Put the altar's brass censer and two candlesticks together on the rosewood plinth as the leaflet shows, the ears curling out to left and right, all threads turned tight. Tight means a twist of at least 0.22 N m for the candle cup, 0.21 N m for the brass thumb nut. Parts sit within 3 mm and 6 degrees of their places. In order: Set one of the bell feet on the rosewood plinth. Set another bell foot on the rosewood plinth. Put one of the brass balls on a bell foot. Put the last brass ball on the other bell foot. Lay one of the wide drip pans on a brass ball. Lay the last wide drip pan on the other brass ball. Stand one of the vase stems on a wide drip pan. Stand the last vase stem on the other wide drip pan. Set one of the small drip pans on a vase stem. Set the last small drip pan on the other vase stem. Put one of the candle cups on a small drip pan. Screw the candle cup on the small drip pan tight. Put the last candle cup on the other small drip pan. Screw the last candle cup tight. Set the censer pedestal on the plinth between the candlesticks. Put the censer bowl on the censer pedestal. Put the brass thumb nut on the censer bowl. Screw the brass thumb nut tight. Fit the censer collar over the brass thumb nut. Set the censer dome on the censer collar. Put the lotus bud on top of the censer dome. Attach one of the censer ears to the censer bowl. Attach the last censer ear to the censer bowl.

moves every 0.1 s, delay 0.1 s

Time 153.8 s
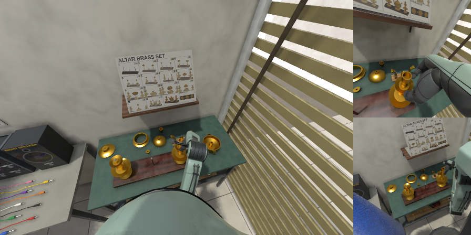C547 R510665346468594515541500591024t520526649i519586650m508553590r487548580e499670247 E488546

R498501532i500502500
R490501527i499505500
R485500516
R484499513t504506500
R486499515t506510500i500501500
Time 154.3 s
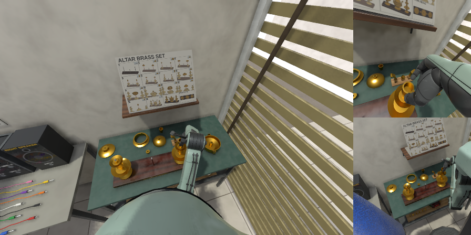C547 R508666357468594513541501591032t515518649i520585650m508553590r487548580e501668256 E488546

R486500509t506512499
R487501497t503512499
R494500479t501505499
R503499467t499499500
R510499473t498496500
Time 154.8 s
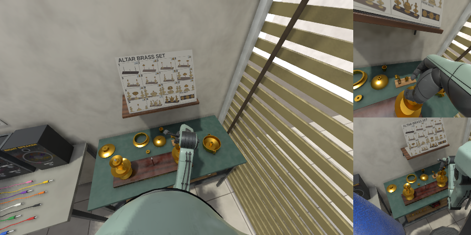C547 R502666356468594514541500591020t521530648i520586650m508553590r487548580e500669253 E488546

R515500484
R517501486i499490499
R514501484i500486499
R513500490t500500501i501485499
R513500503i502486499
